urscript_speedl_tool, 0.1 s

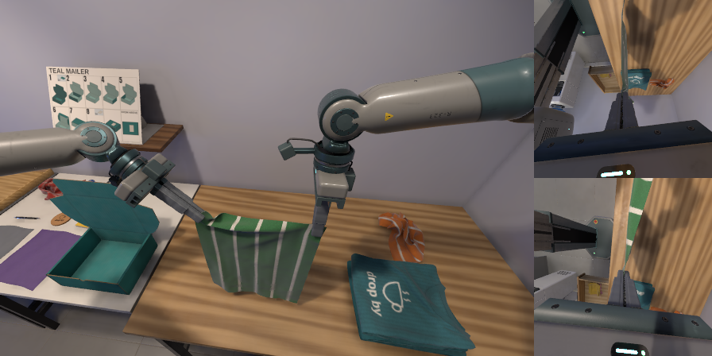R 114 396 289, -2 99 -13, 15 13 98, 2. L -165 398 331, 72 67 -19, 15 12 98, 2. Base. Head 8 40. Camera 1668, 0 64 76, 100 0 0

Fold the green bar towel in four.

speedl(in_tool([0.000, 0.000, 0.000, 0.00, 0.00, 0.00]), a=5) # right
rq_move(254) # right
speedl(in_tool([0.000, 0.000, 0.000, 0.00, 0.00, 0.00]), a=5) # left
rq_move(251) # left
set_base([0.000, 0.000, 0.00])
set_head([0.00, 0.00])
